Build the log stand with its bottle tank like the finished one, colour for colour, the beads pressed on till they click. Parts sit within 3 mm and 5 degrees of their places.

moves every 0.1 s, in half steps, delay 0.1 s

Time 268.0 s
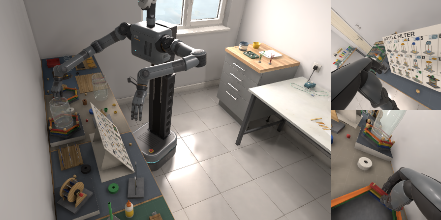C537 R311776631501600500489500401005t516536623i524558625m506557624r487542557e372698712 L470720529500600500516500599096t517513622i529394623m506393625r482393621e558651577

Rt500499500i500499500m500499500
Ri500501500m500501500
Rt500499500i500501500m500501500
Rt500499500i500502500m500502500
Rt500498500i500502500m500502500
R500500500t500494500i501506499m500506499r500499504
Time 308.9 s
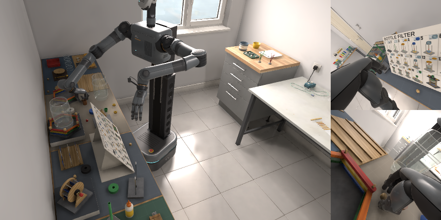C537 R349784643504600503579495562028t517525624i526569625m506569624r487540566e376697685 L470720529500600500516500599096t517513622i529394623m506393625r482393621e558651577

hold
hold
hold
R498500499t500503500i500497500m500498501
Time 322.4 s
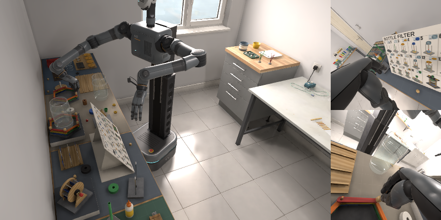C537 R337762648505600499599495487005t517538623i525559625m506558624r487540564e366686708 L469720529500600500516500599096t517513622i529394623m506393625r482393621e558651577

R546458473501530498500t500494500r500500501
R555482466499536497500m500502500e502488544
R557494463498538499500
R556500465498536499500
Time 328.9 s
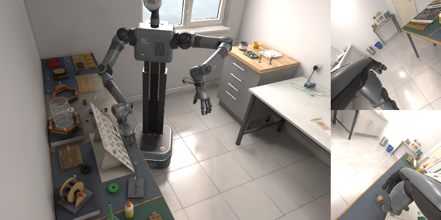C537 R460779527503600496561495421029t517524624i526569624m506569625r487540567e404705623 L566720548500600500456500590096t517513622i529394623m506393625r482393621e611650638

R499508503
R499510503499500498500
R499510503
R500510500
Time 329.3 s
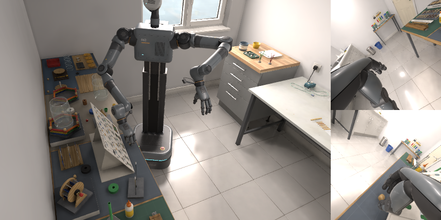C537 R460781528504600495561494421029t517524624i526569624m506569625r487540567e405706624 L566720548500600500456500590096t517513622i529394623m506393625r482393621e611650638

R500510500
R500510500
R500510500
R500510500
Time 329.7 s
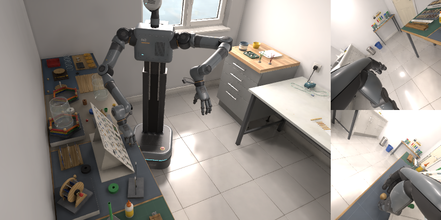C537 R460783528504600495561494421029t517524624i526569624m506569625r487540567e406706624 L566720548500600500456500590096t517513622i529394623m506393625r482393621e611650638

R499510498
R500510500
R500500500
Rt500501500
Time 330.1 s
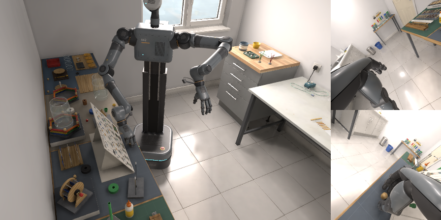C537 R460784528504600495561494421029t517524624i526569624m506569625r487540567e407706624 L566720548500600500456500590096t517513622i529394623m506393625r482393621e611650638

hold
hold
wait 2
R500500504t500502500i500499500m500498500
R498500505t500505500i499493500m500495500
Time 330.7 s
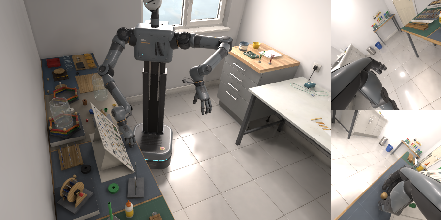C537 R460784528504600495561494421029t517524624i526569624m506569625r487540567e407706624 L566720548500600500456500590096t517513622i529394623m506393625r482393621e611650638

Rt500505500i499491500m500495500
Rt500504500i500495500m500495500
Rt500504500i500496500m500495500
Rt500504500
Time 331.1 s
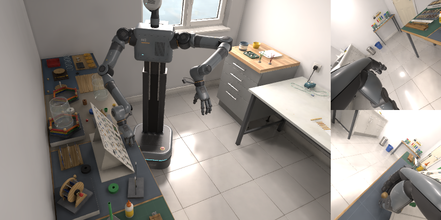C537 R460784528504600495561494421017t517529624i525562625m506564625r487540567e406707624 L566720548500600500456500590096t517513622i529394623m506393625r482393621e611650638

Rt500503499m500499499
R500500500t500508498i500496499m500496499r500500498
Rt501513496i499493498m500494497r500500497
Rt501514495i499492497m500492497r500500497
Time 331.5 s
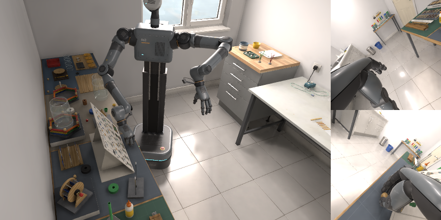C537 R460784528504600495561494421011t517533623i525560625m506561624r487540566e406707624 L566720548500600500456500590096t517513622i529394623m506393625r482393621e611650638

R501498502t501512496r500500497
R501484502t501510497i500494498m500494498r500500497
R500464500t501509498i500496499r500500497
R500436500m500495498r500500497
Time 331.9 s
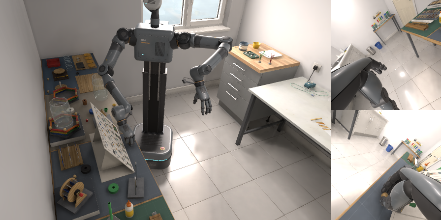C537 R460783529504600495561494421008t517534623i524558624m506559624r487540562e405707625 L566720548500600500456500590096t517513622i529394623m506393625r482393621e611650638

R500412500t502508498r500500497
R493398505500502500500r500501497
R487402516500506500500
R468424539500512500500t501508498i500496499m500496499r500501499
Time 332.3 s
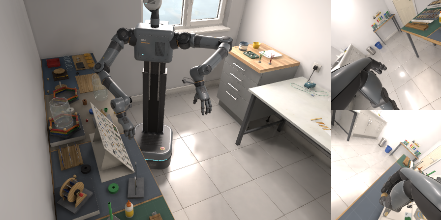C537 R460765529504600495560494420009t517534623i524558624m506559624r487540558e398703626 L566720548500600500456500590096t517513622i529394623m506393625r482393621e611650638

R447446557502520499500
R435464571502524499500r500501499
R433472576500526500500m500496498
R431476577500528500500r500501499
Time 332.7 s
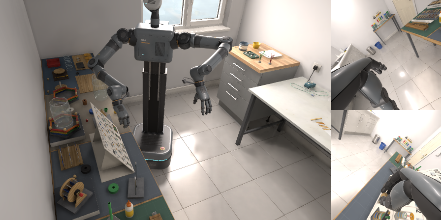C537 R450752540503600495549494413009t517534623i525558624m506559625r487542557e385701637 L566720548500600500456500590096t517513622i529394623m506393625r482393621e611650638

R431478577502528499500t500507498e447480583
R429482576503526501500
R425484573503526501500
R423486571500528500500
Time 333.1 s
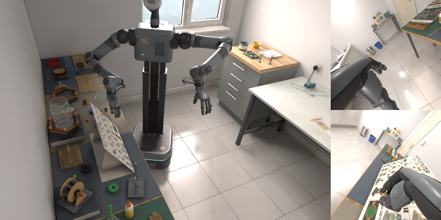C537 R434747556502600494530494405009t517533623i524558624m506559624r486543556e373697656 L566720548500600500456500590096t517513622i529394623m506393625r482393621e611650638

R420490568500528500500
R417494567502528499500
R415496564503530501500
R412500561501530502500
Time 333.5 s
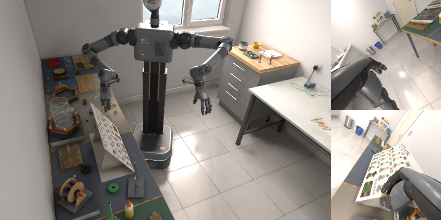C537 R417744571501600494510494401009t517533623i524558624m506559624r486543556e367689675 L566720548500600500456500590096t517513622i529394623m506393625r482393621e611650638

R411504557500528500500
R407508554500528500500
R408510549501528502500
R408512549501528502500
